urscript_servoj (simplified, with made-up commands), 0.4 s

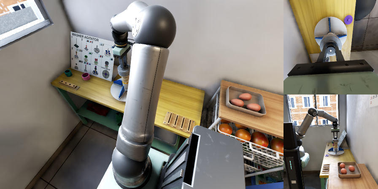R joints 93 29 46 94 -22 66 -41, 308 -445 242, 1 0 -100, 0 100 0, 28. Torso joints 425. Camera -37 80 711, 25 -58 -77, -92 -40 0
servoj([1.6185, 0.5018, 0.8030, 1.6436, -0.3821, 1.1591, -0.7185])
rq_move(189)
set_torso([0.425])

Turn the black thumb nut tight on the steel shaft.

servoj([1.6114, 0.4987, 0.7925, 1.6442, -0.3766, 1.1557, -0.5794])
rq_move(204)
